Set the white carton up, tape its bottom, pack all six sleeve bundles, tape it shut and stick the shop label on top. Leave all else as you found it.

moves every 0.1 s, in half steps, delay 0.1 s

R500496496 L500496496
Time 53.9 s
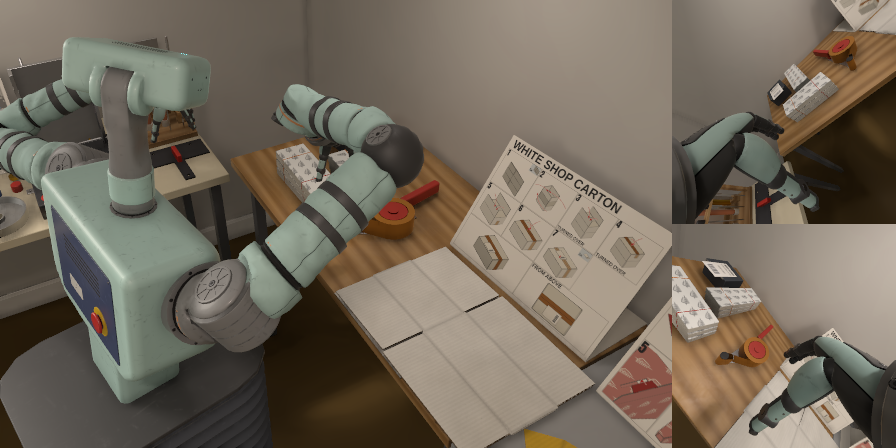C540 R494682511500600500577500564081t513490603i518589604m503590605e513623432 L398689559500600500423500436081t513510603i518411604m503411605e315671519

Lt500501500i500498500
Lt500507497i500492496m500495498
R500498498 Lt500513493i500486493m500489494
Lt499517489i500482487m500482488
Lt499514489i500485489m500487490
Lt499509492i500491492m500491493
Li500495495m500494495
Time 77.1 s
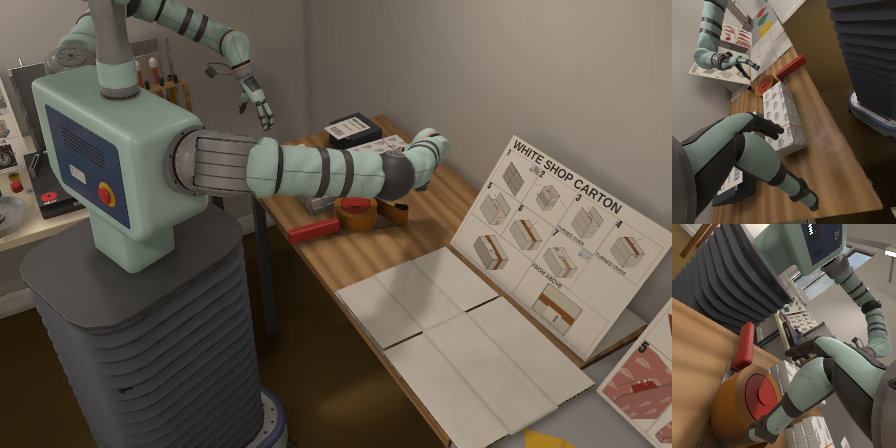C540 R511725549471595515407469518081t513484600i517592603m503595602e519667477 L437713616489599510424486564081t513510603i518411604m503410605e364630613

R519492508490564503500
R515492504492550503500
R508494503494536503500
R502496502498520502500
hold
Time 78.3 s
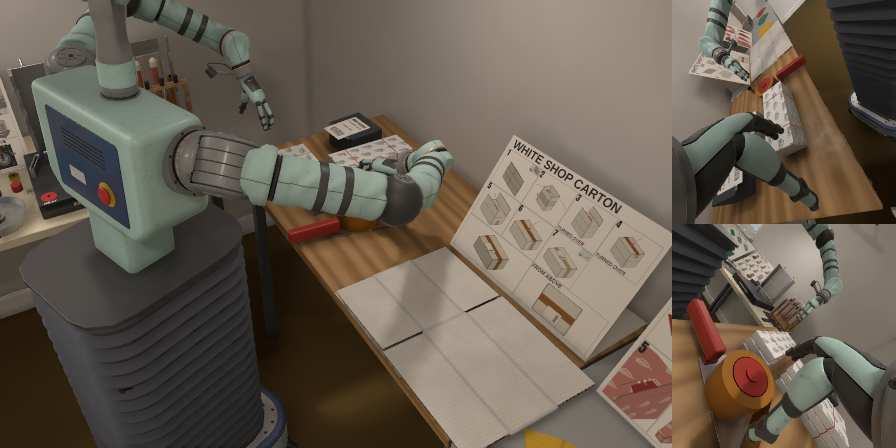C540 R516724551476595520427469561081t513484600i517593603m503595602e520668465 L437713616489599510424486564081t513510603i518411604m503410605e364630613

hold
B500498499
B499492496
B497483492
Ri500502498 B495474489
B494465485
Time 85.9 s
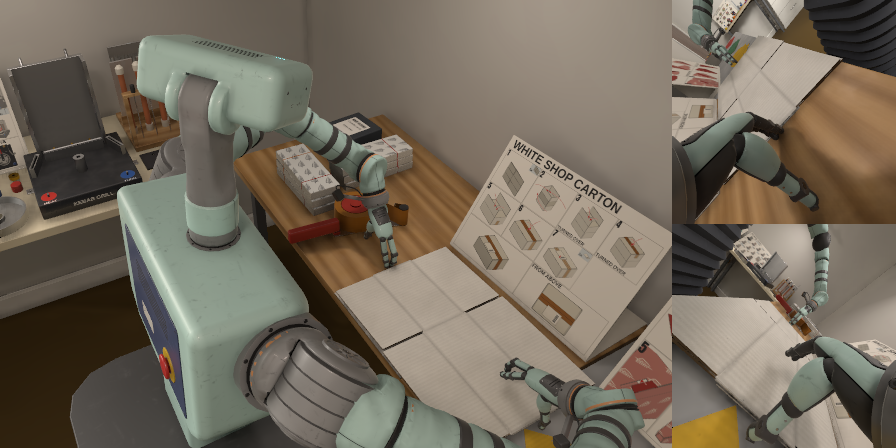C540 R579744416484595527452469582081t513484600i517592603m503595602e557680336 L518748522494599511450487586081t513510603i518411604m504411605e457655524

R489502513 L501500494
R489500511 L501500494m500497500
R491494511
R491486511 L500500496m500496500
R491474511500500500500t499503502 L500500496m500495500
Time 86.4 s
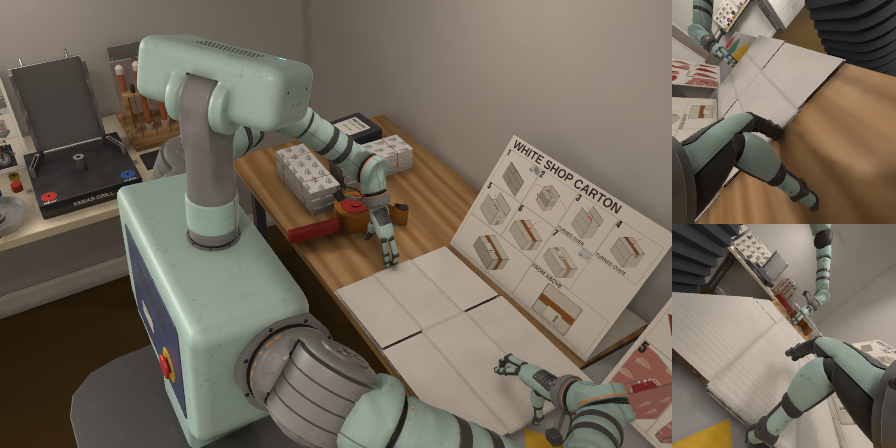C540 R577744419485595527452469582081t514481599i517593603m503595602e557680337 L518748521493599511450487586081t513510603i518412605m503413606e458655524

R491464511 L500500496m500494500
R489456511t498505502 Li500496499m500492499
R489452511t498507503 Lm500491499
R491458511t499509504 Li500495498
R497470506t500503501 Li500498499m500493498
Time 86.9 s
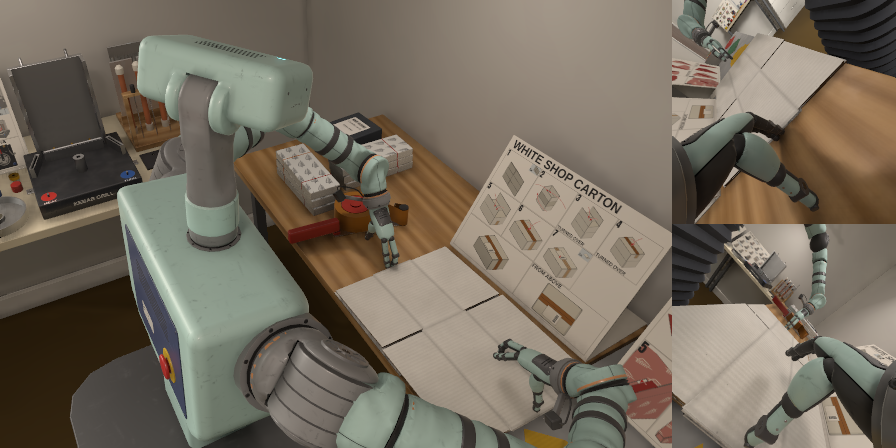C540 R575735421485595526452470582081t512484600i517593603m503595602e559674335 L518748520494599511450487586081t513510603i518412604m503410606e458654524

R498482500t501499500 Li500499500
R498492498t501498499
Lm500497499
Rt500499499 Lm500499500
R500500496i501502498
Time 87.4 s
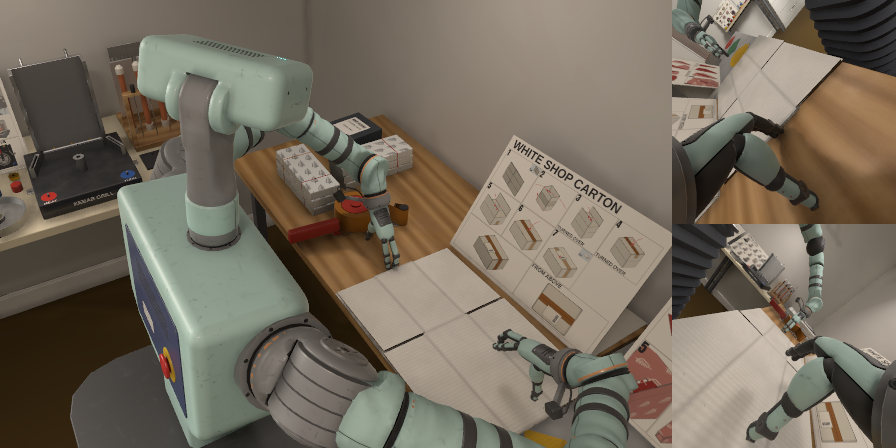C540 R575732422484595527452469582081t513484600i517593603m503595602e559673334 L518748520493599511450487586081t513510603i518411604m503407604e458655524

R506512483 Lm500500501
R515524470 Lm500501500
R516536464500502500500i500503498
R514540466i500503498 Lm500502500
R508536479i500503498
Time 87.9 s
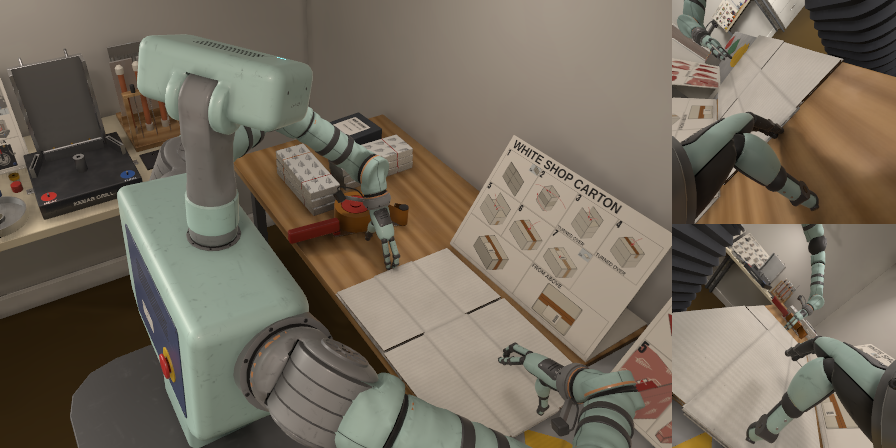C540 R578739416484595527453469583081t513484600i518592603m503595602e557677333 L519748520493599511450487586081t513510603i518411604m503408604e458655524

R501528494i500503498 Lm500502501
R498520500i500503498 Lm500503501
R498512500i500503498
R498504500i500503498
Ri500504498 Lm500504501
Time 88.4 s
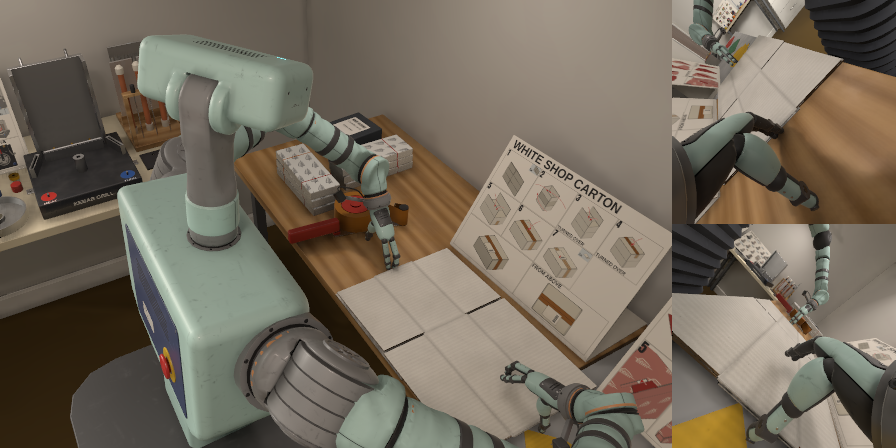C540 R579745414485595527453469583081t513484600i518592603m503595602e556680335 L519748520493599511451487586081t513510603i518411604m503408605e458655524

hold
Lm500505501
Ri500503498
R496498500i500503498
R496500502i500503498 Lm501504501
R495500507 L498500498
R491500511
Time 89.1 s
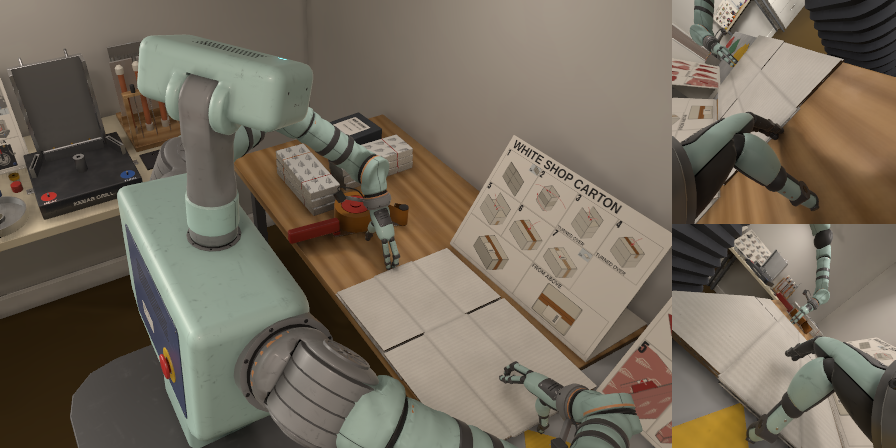C540 R579746415485595527453469583081t513483600i517592603m503595602e556680336 L519748520494599511450487586081t513510603i518411604m503411605e458655524

R489500513
R488498516
R488494518
R490488515t500502501 L498500500m500501501
R489476513t500504502
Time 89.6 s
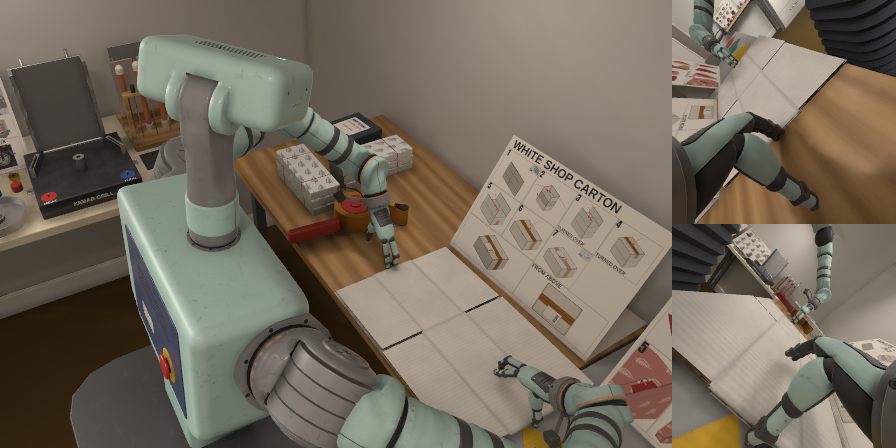C540 R577745419485595526453470583081t513480598i517592603m503595602e556680337 L519748520493599511450487586081t513510603i518414605m504415606e458655524

R491462511 Li500496499m500497500
R491450513t499507503 Li500495498m500496500
R491448513t499508503 Li500494498m500494499
R489454511t499509503 Li500493497m500493499
R491462511t499511504 Li500491497m500491499
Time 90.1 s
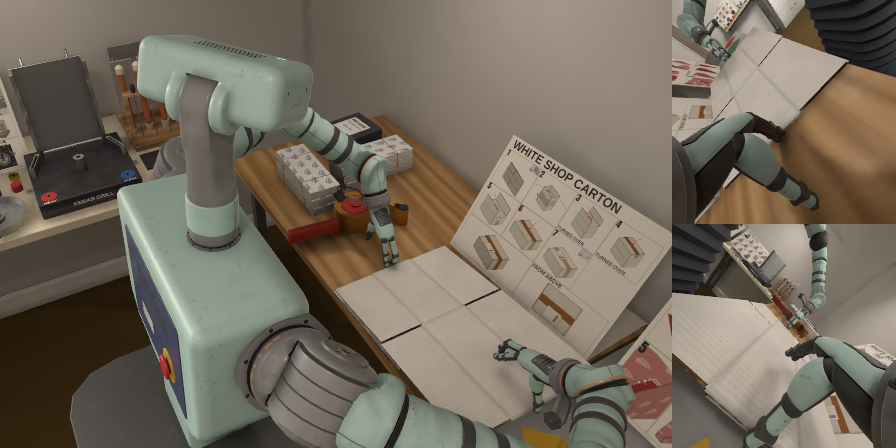C540 R576734420486595526453470583081t513478598i517592603m503595602e558674334 L518747520493599512450487586081t513510603i518416606m504417606e458654524

R493478509t499511504 L500500496500502500500i500490496m500490498
Rt498512504 Li500489496m500489498
R493496507t498513504 Li501489496m500488498
Rt498514504 Li501488495m500487497
Rt498515504 Lm500486497
R491490511t499515504 Li501488495
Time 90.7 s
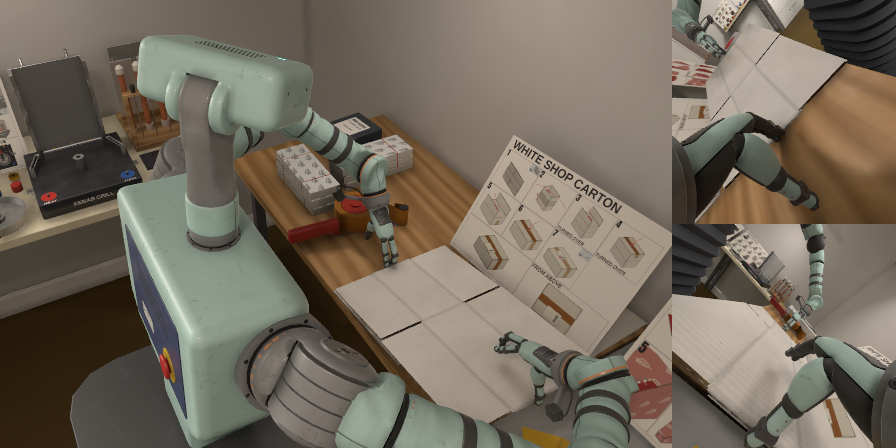C540 R576732421485596526453470583081t513480598i517592603m503595602e559673333 L518748521494599512451487586081t513510603i517414605m504415606e457655524

R488476516t499515504 Li501488495m500485497
R484458520t499516504 L505500487i501487494m500485496
R483440524504498504500t499517504 L510498479m500484496
R483426524t499518504 L516498466i501485493m500482495
R483422524 L523498455i501482492m500479495
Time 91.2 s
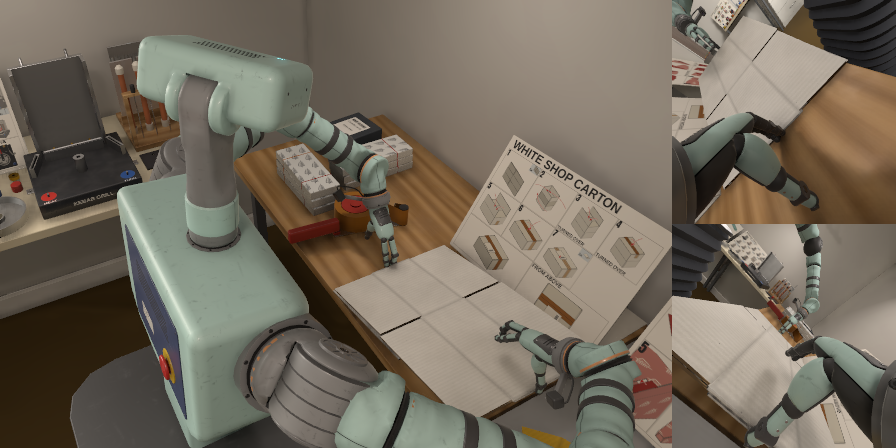C540 R575724422486596526453471583081t513480598i517593603m503595602e560668332 L518747521494599512451486586081t513510603i518417606m504417606e458654524

R479424531500498500500t498519504 L531500442i501477491m500474494
R471432544494498497500 L538500429498502500500i501472489m500469493
R463446559487498495500 L541500421i501465486m500462491
R513516486504502502500 L492500521502500500500t500492501i501476490m500473492
R527540459t499514503 Li501493496m500487494
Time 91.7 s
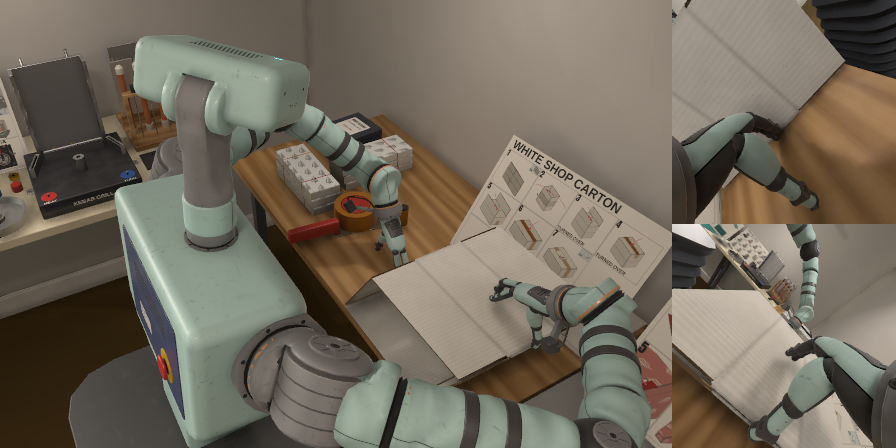C540 R571703430491598518451480585081t512486600i517593603m503595602e563656334 L525747509493599513451486586081t513510603i518405601m504406605e462653522

Li500510504m499499498
Rt500505502 Li500517506m499503500
Rt500503502i500502498 Li499516505m499506501
Rt501501501 L496498498i499510503m500508502
Rt501499501 Lm500510503
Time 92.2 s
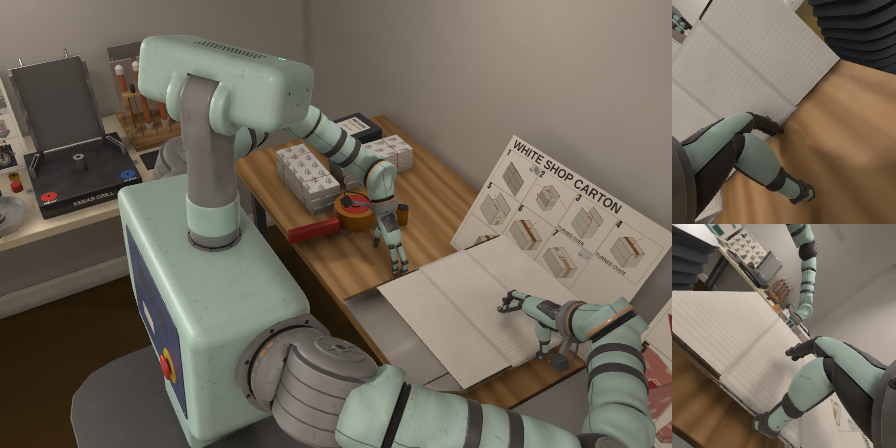C540 R574709424489597522453475585081t511492602i517593603m503595602e562659332 L522747515493599514450485586079t513502604i518416604m503406602e461653523

Rt501497500 Li500502501m501510503
Rt501496500 Lm501509502
Rt501495499 Lm500506501
Rt501494498
hold
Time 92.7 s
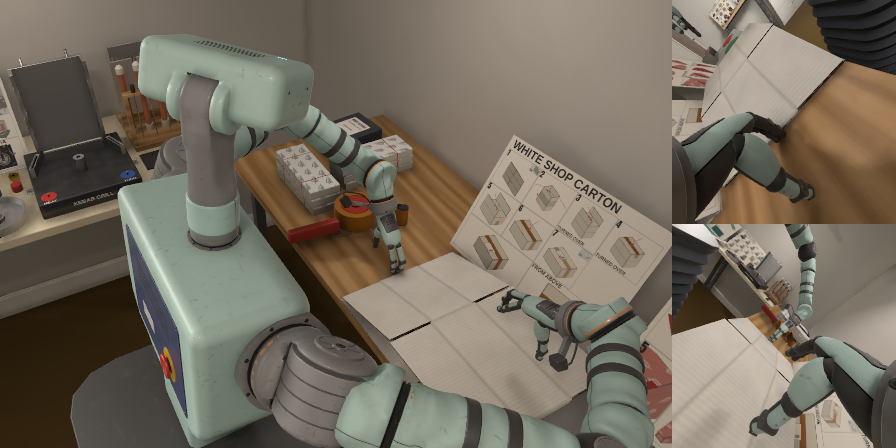C540 R574709425488597523453474585081t512487602i517592603m503595602e562659332 L522747515493599514450485586071t513502604i518419605m503418605e461653523

hold
R503516490i501502498 L498496500t500501500i500499500m500499500
R509536477502498502500t500497498i501505496m500502498 L496496502t500507500i500493500m500493500
R516558464504498504500 L493498505t500511498i500489498m500489499
R521578455504500504500i500504497m500502499 L491498505498500500500
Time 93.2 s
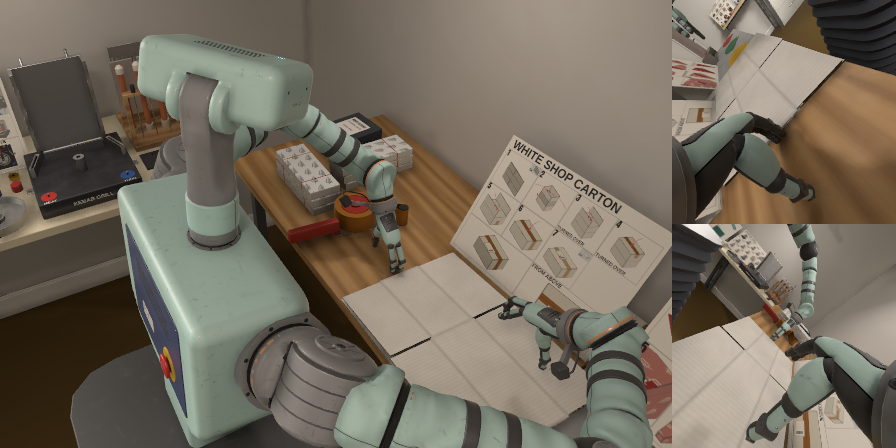C540 R576715422487596524453473584081t513483600i518594602m503596601e561663330 L521747516493599514451485586078t513506604i518415605m503415605e460653523

R522586451504500504500 L493496505
R521582453504498502500 L493496505
R516566464502498502500 L493496505
R511544473502500502500 L495496505498500500500
R504520485
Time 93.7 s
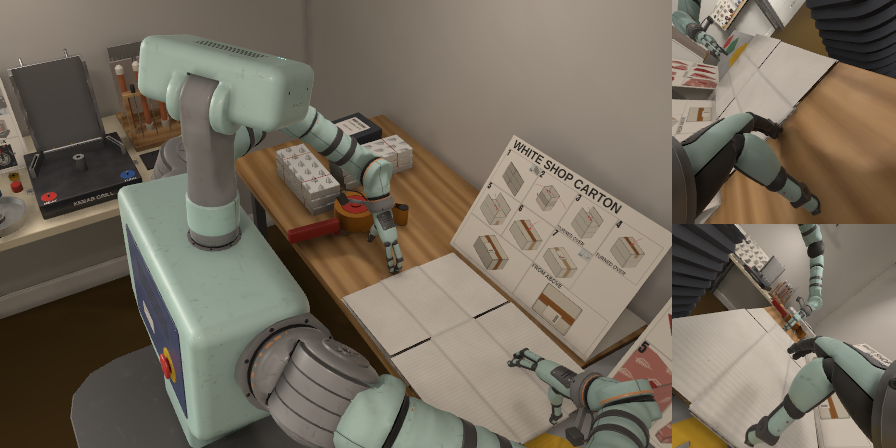C540 R581735411484595527453468582081t513481599i518597600m503598601e558673330 L520747517493599513451486586081t513513602i518408603m503408604e459653524

hold
L498498498
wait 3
R498498500
R498498502 L496498500
hold
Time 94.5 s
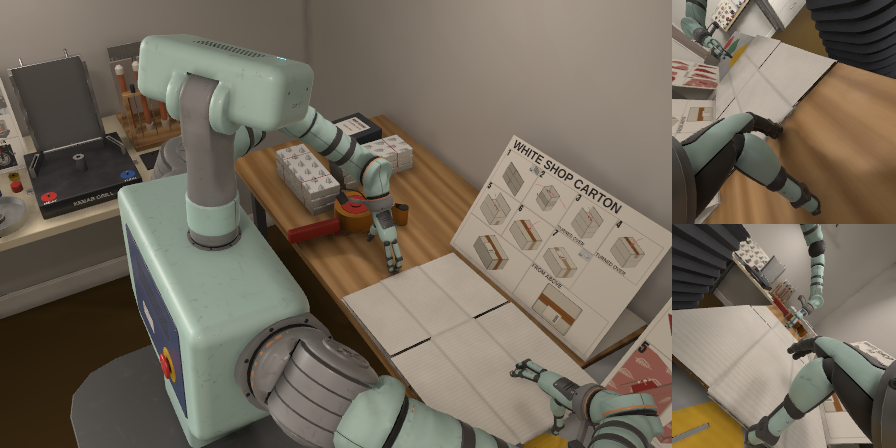C540 R582738409484595528453468582081t513481599i518597600m503598601e557675331 L520747518493599512451486586081t513513602i518408603m503408604e459654524

hold
hold
R502502500t500502501i500498501m500499500 L502496500
R506508503t500511504i500492503m500495501 L508498501
R513514507500500498500t500503502i500498501m500499501 L514500502
R515518508t500512504i500493503m500495502 L516500502
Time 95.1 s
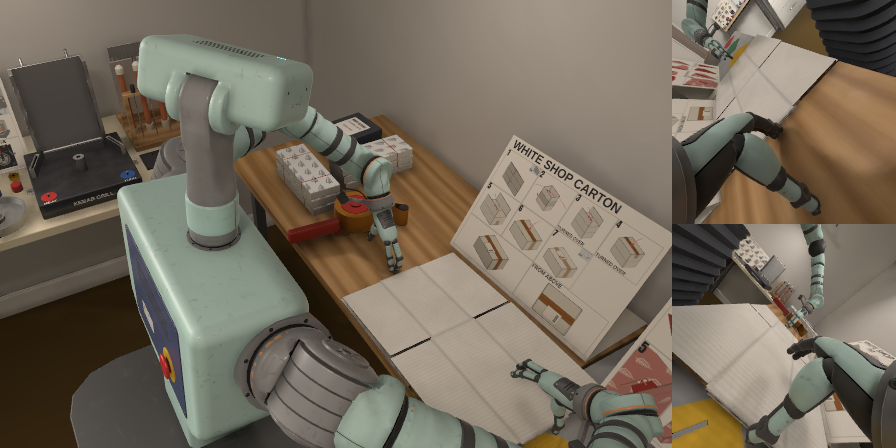C540 R583739410484595528453468582081t513486601i518593601m503595601e558676334 L521748518493599512451486586081t513513602i518408603m503408604e460655523

R509518507t500496498i500503499m500501500 L514498502
R503516506t500504501i500497501m500498501 L508498501502502500500
R500512502t500493498i500504499m500502500 L502498500
R498508500i500503499 L500498500m500499500
Rt500495498
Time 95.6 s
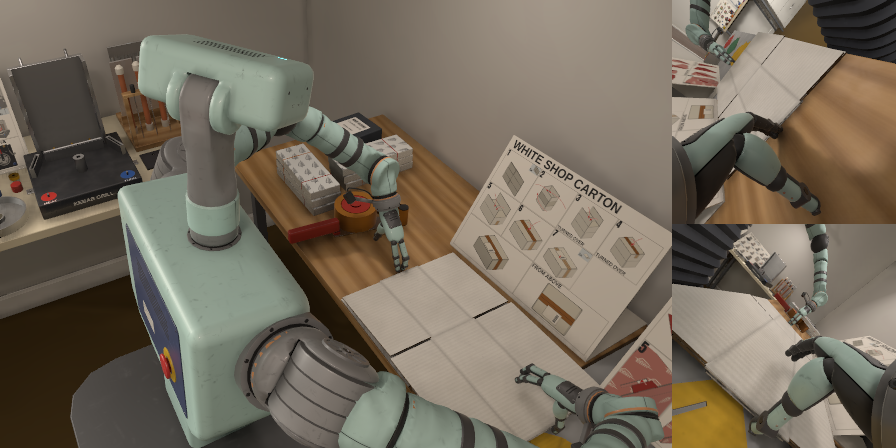C540 R585744412484595528453468582081t513489602i518592602m503594602e557679338 L524748519493599512451486586081t513513602i518408603m503408604e462656522

R498498500
hold
hold
R496496502
R493496507 L500498496
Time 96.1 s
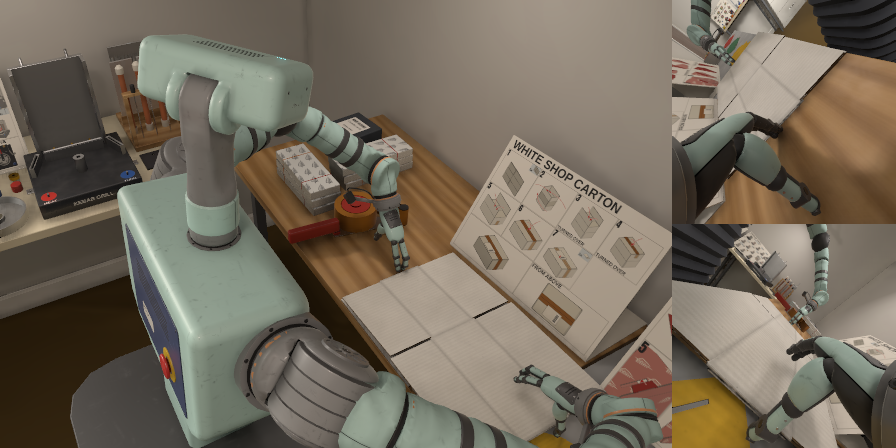C540 R585745412484595528453468582081t513484600i518595601m503595602e557679339 L524748519493599512451486586081t513513602i518408603m504408604e462656522

R491498511
R489498513 L499498494
R488494516 L501500494
R490490515 Lm500499499
R489482513500500500500 L500500496m499498499
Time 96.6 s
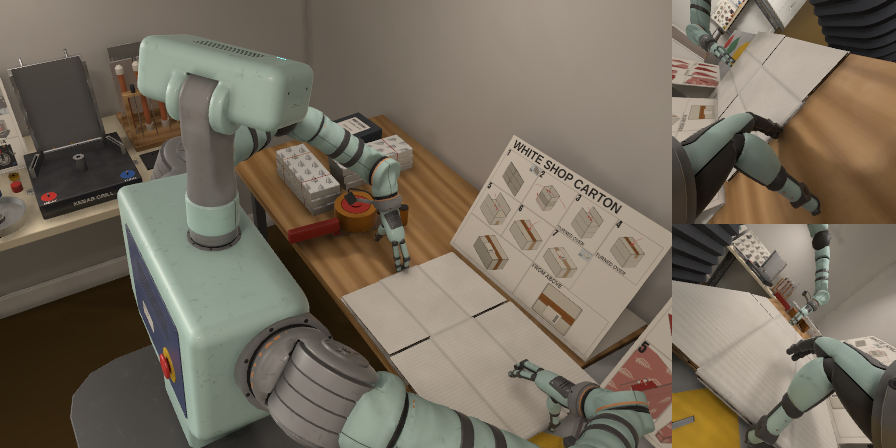C540 R583744416485595527453469582081t513481599i518595601m503595602e557679339 L524748518493599512451486586081t513513602i518409604m504410604e463656522

R489470513 Li500499499
R491456513t499505502 Lm499495499
R489448513 Li500496498m499493499
R488442516t498507503 Li500495498m500492499
R486436522 L502498496i500494498m500491499
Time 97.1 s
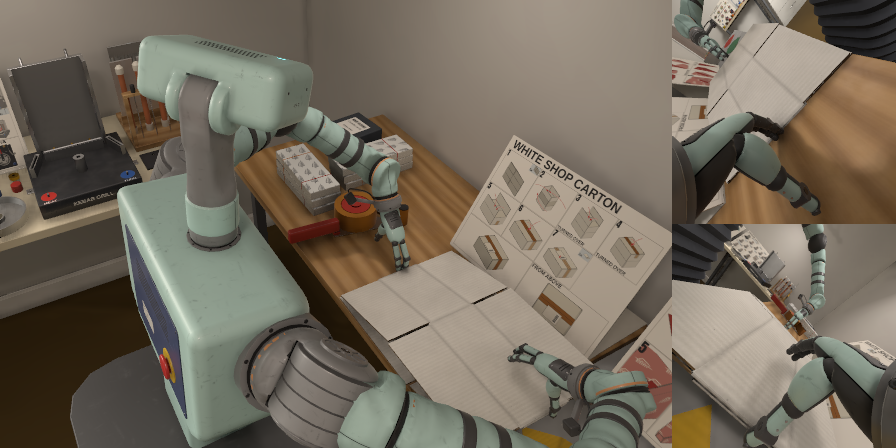C540 R582733418485595527453470583081t513479598i518595601m503595602e559673336 L524748518493599512451486586081t513513602i517412604m503413604e463656522

R483432526t499509503 L501498494i501494497m500490498
R479430531t499510504 L501498494i501493497m500489498
R476430535504500504500t499511504 Lm500488498
R474430539t499511504 L501496494i501492497m500487497
R471436546500498500500t499512504 Li500492497m499487497
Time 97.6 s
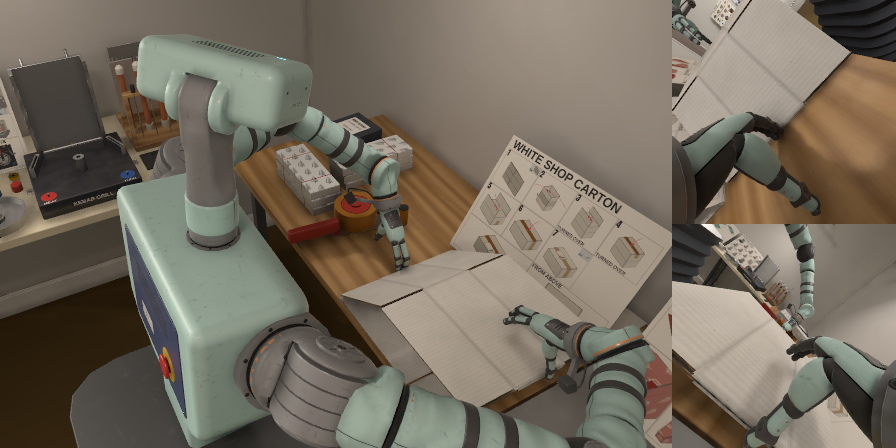C540 R577714426485595527453469583081t513480598i518595601m503596602e562664335 L524748519493599513451486586081t513513602i518410603m504411605e463656522

R468446550496498498500t500513504 Li500492497m499487496
R471460546494500499500
R480472535496500498500t501510503 Lm500490497
R486482518498500498500 Li500503502
Rt500503501 Li500505503m500495499
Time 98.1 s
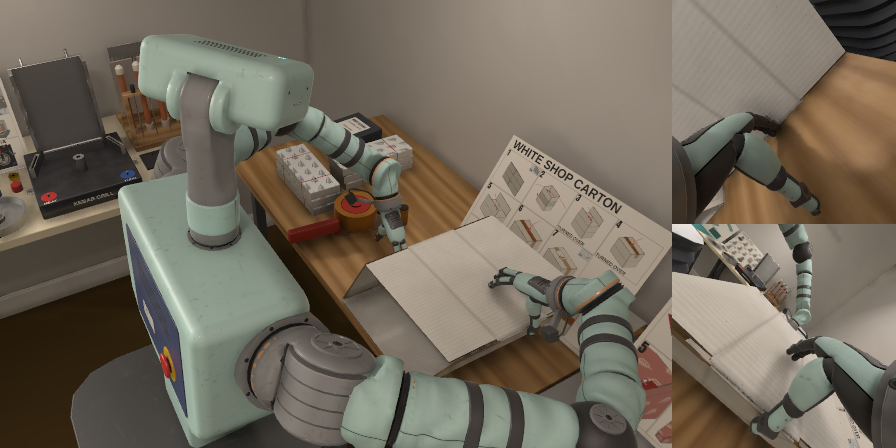C540 R572706436487597522452474584081t513489601i518595601m503596602e564658341 L525748518493599513451486586081t513513602i518403600m503403603e463656522

Rt500501500 Lm500497499
Rt500499500 Lm501499499
R498496500t500498500 Lm501500500
R491490513498500498500t500497499 L499496494m501501500
R481484528493500495500t499497499 L501496492m500501500
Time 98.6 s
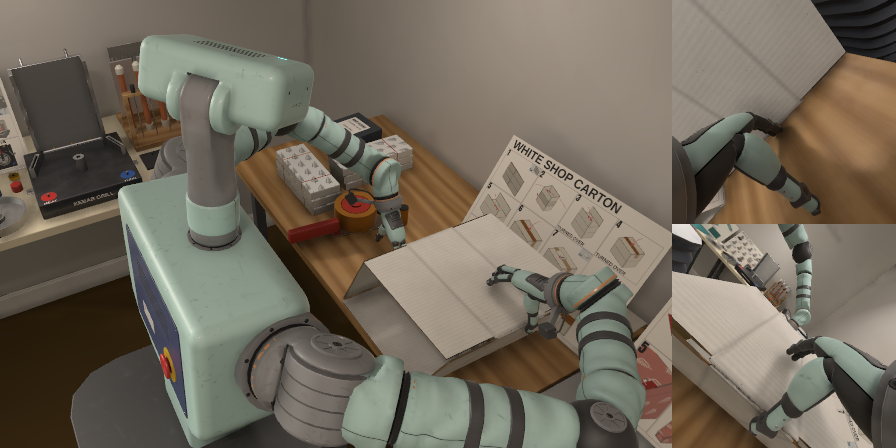C540 R571704438487597522452475584081t513487601i518595601m503596602e564657343 L525748518493599513451486586081t513513602i518408603m503404603e463655522

R469480546487500491500t499497499 L506496485m500501500
R463478559483500490500t499498499 L510498479
R463484563485500490500 L508498481500500500500
R463494561487500491500t500499500 L503494490
R466506554491500495500 L491476513
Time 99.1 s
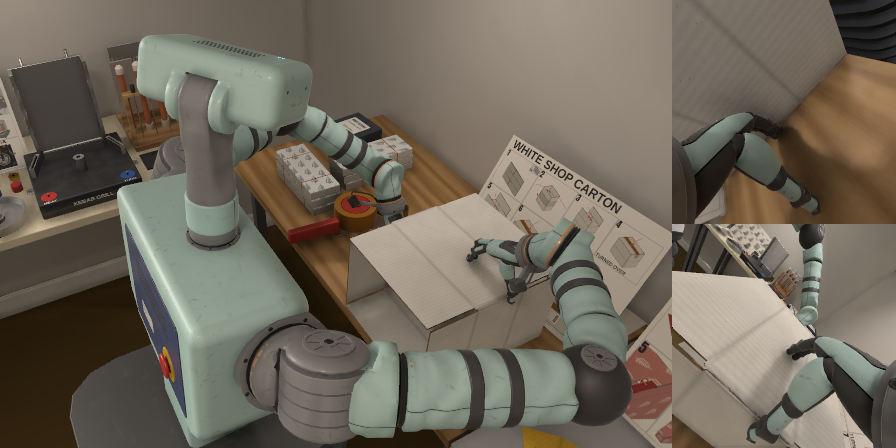C540 R562700453495599509451490586081t512484600i518595601m503597601e565649359 L526747515493599512451486586081t513513602i518408603m503408605e464655521

R468512550494500497500m500498501 L478452537
R471516546494500497500m500496501 L466430554m500500499
R471518544m500494502 L461410565m500502500
R472520539496500496500m500492503 L460402567
R474520537496500496500i500498501m501491503 L460402567
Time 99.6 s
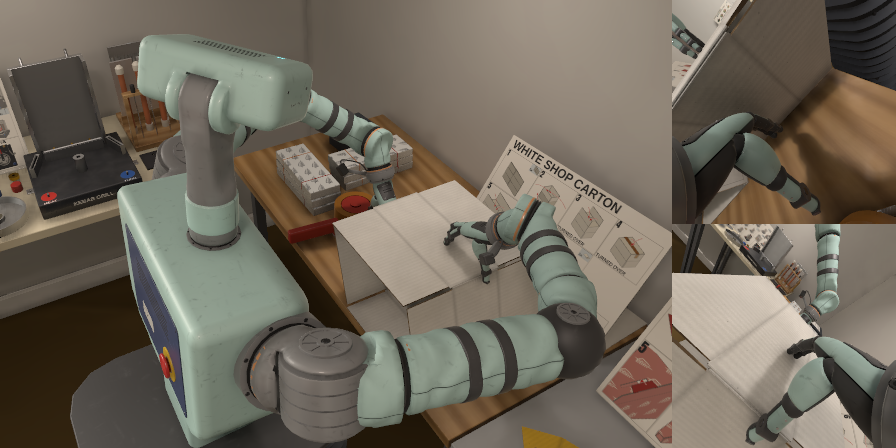C540 R554704466497600506451494587081t513483600i518596600m502601600e562650373 L518728530494599512451486586081t513513602i518408603m503407603e453643526

R476524537 L460404567
R474528539m502490503 L457410565498502498500
R476530537 L459430549494504487500
R478530533m501491503 L463454528491508475500
R483522524 L469476508489510471500
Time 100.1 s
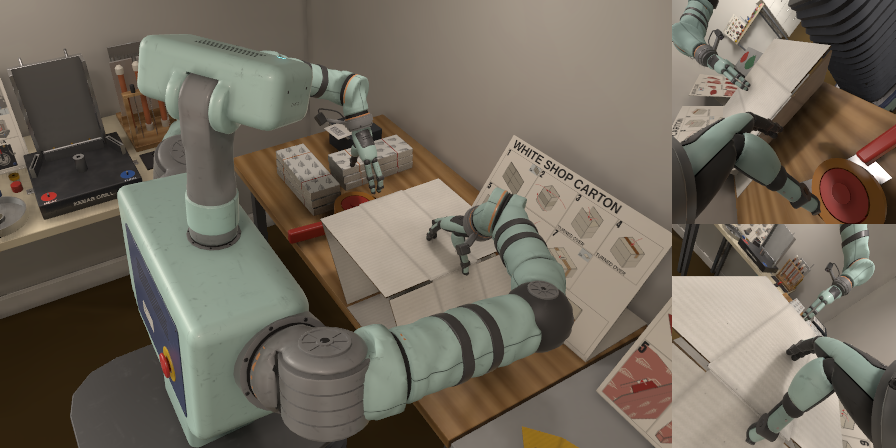C540 R548711478497600504450495587081t512483600i518594601m504593603e557654385 L507708545504600508453495588081t513513602i518408603m503408604e440635528

R489514513i500501499 L479492494489508473500
R496506502m500498501 L491498493494504485500
Rm500499500
Rm500501500
Rm500501499 L500496496500500500500
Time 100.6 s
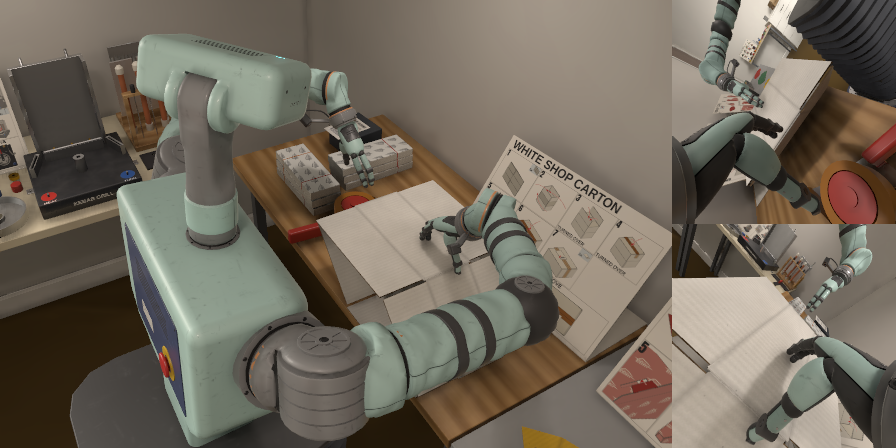C540 R547713480498600504450495587081t512483600i518595600m504591603e556656388 L505707544517598503456505590081t513513602i518408603m503408604e434636529

Rm499502499
Rm499502499
Rm499503499
R498498496 L498496496
hold
Rm500501500 L500496496
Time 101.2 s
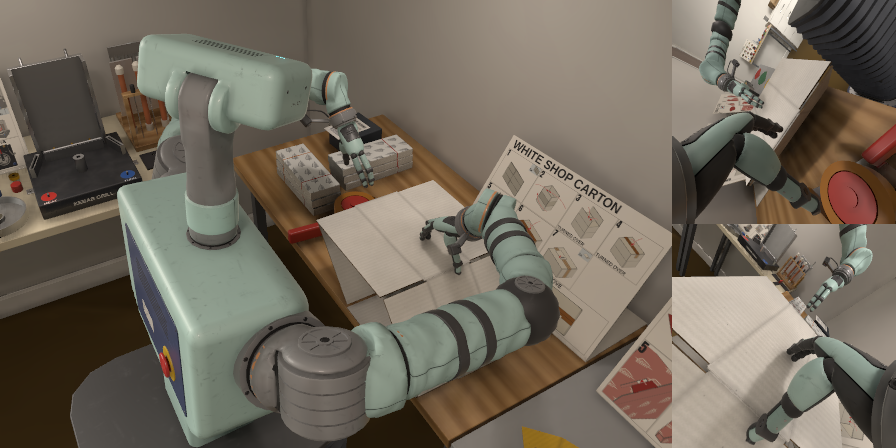C540 R546713480498600504450495587081t512483600i518595600m503595602e556656388 L505707544517598503456505590081t513513602i518408603m503408604e434636529

hold
Rm501501500
R499494494t500498499i500502499m501504498 L496496496497502492500t500493502i500507502m500505501
R497490488m501504498 L487498493494506481500t500489502m500510501
R496484484i500502499 L479502490488510467500m500511502
R495478478502502502500t500499499m500500499 L471504489481516454500i500506501m500507501
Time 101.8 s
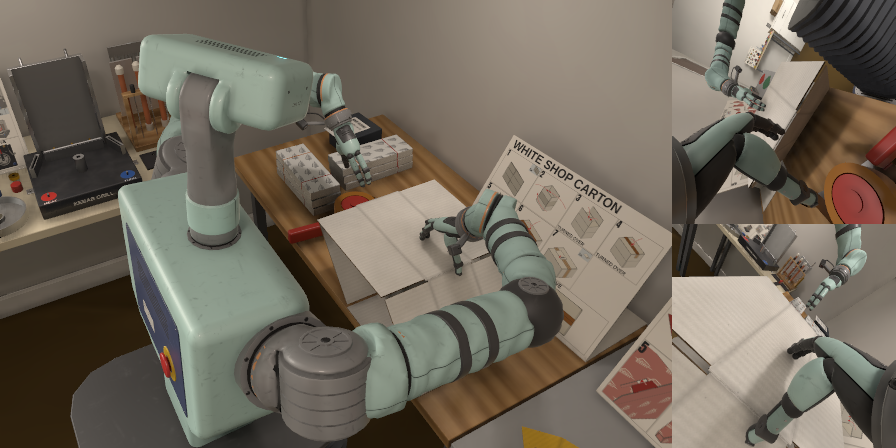C540 R546712478498600504450495587081t513482599i518597600m504599600e557654386 L503708543531595497462516591076t513504604i518415605m503416605e430638529

R497474474m499499500 L466504488478518446500t500494502i500511501m500507501
R500474470 L468506488477518444500t500499500i500502500m500501500
R509472461 L474508487480516450500i500500499
R520468449 L484508484481514456500i500497499
R529468442500500502500 L503514473480512468500
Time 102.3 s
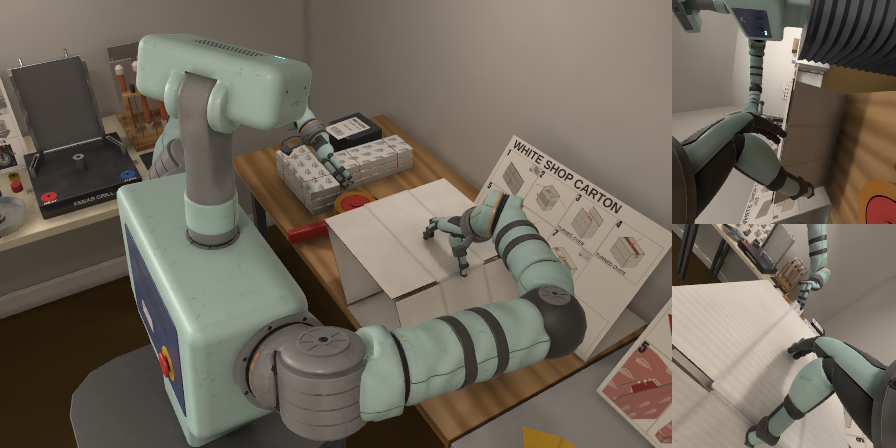C540 R548705469498600505451494587081t513481599i518597599m503598600e562650375 L497709540568568472491546589069t513501605i518420605m503420605e425650529

R531470440 L527524457480510486500e540546497
R531474438502500502500 L548532444480508502500e554542496
R533478438 L563540434477508511500e563548489
R529474442 L572544427476506515500e573554483
R526464449 L576546423476506517500
